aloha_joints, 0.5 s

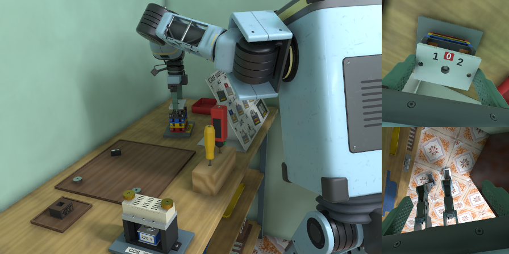R joints 101 37 -57 131 -76 116 -85, 330 -157 301, 0 0 -100, 0 -100 0, 110. L joints -50 138 43 77 115 -64 93, 561 379 127, -2 0 -100, 94 -33 -2, 89. Torso joints 458. Base. Camera -723 545 572, 91 -15 -39, -18 -98 -4
[-0.875, 2.402, 0.758, 1.342, 2.003, -1.118, 1.626, 0.81, 1.766, 0.646, -0.987, 2.291, -1.334, 2.018, -1.480, 1.00, 0.458, 0.000, 0.000, 0.000]

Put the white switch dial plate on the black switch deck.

[-0.890, 2.409, 0.759, 1.328, 2.008, -1.117, 1.617, 0.78, 1.766, 0.646, -0.987, 2.292, -1.334, 2.018, -1.480, 1.00, 0.458, 0.000, 0.000, 0.000]
